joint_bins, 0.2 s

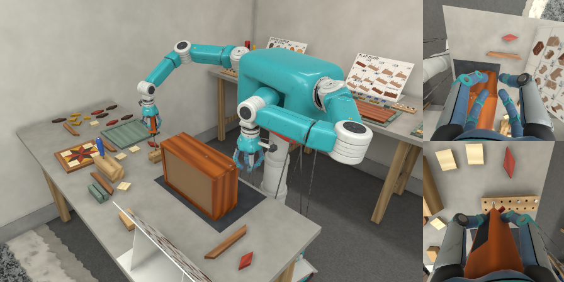R joints 66 76 -87 85 96 -65 -124, 463 -474 197, -1 0 -100, -82 58 1, 35, tips 0 -23 122, 24 0 123, 0 25 123, -24 0 123. L joints 71 65 -59 121 -87 95 133, 384 241 350, 1 0 -100, 46 89 0, 30, tips 0 22 123, 21 0 123, 0 -21 123, -21 0 123. Torso joints 626. Base. Camera 922 893 967, -44 -73 -52, -85 53 -2

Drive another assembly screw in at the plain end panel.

126 127 128 127 128 130 128 40 128 128 128 128 128 128 128 128 128 128 128 128 128 128 128 128 128 128 128 60 128 128 128 128 128 128 128 128 128 128 128 128 128 128 128 128
